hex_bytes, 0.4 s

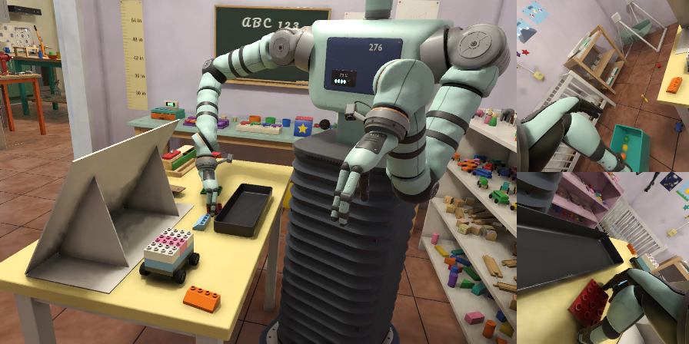R -116 447 926, 0 100 0, 19 0 -98, 48, tips 12 -2 104, 12 80 105, 5 37 62. L 155 213 473, 0 100 0, 61 0 79, 81, tips 13 10 103, 18 -89 104, 3 -90 105. Base. Camera 457, 2 33 94, 100 -5 0

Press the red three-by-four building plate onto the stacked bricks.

8008008008008008007D07FA83A7B27FA7C47B28008008007FF7FC804800800800000800800800800800800800800800800800800
